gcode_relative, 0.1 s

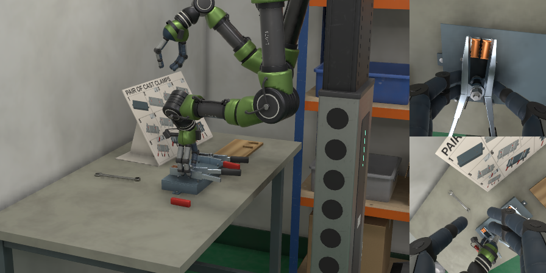R 508 -57 1167, 24 9 -97, -62 -75 -23, 27, tips 0 -23 146, 12 22 146, -12 21 146. L 356 101 862, -4 2 -100, 1 -100 -2, 35, tips 0 25 145, 12 -26 146, -12 -27 147. Base. Camera -480 1904 1549, 38 -88 -28, -92 -40 0

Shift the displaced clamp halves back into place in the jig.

T1 G91 G1 X0.0 Y0.0 Z0.0 A0.0 B0.0 C0.0 S27.3
T2 G91 G1 X0.0 Y0.0 Z-0.5 A0.0 B0.0 C0.0 S20.2
